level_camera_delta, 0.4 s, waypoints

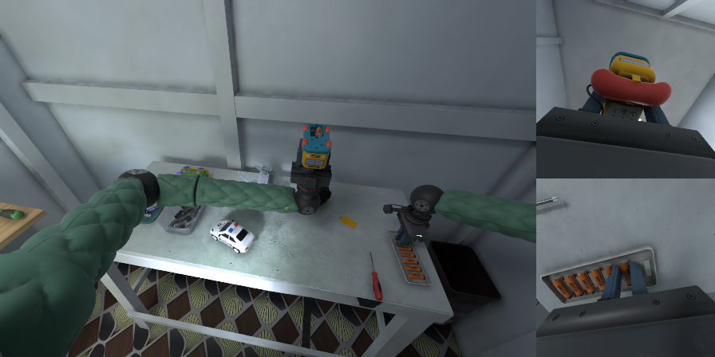R 470 668 458, -1 100 0, 15 0 99, 17. L 120 292 490, 0 -100 0, -99 0 16, 57. Base. Head 9 39. Camera 689, 0 64 77, 100 0 0

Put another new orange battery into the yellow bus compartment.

R500499500501500499494 L500500500500500500490 B500500500
